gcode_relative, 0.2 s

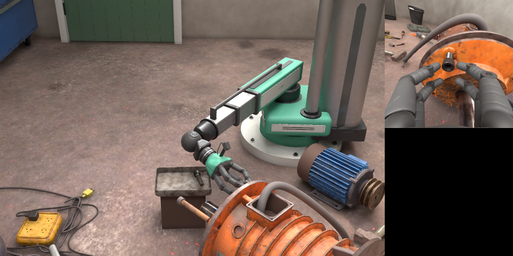R 265 750 275, -71 65 -28, 58 76 30, 29, tips 18 -23 146, 18 22 146, -18 21 146, -18 -22 146. Camera 349 1907 1184, 6 -86 -51, -100 -6 -1

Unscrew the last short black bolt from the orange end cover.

G91 G1 X-5.2 Y-5.8 Z0.2 A-16.5 B13.1 C-7.9 S28.9
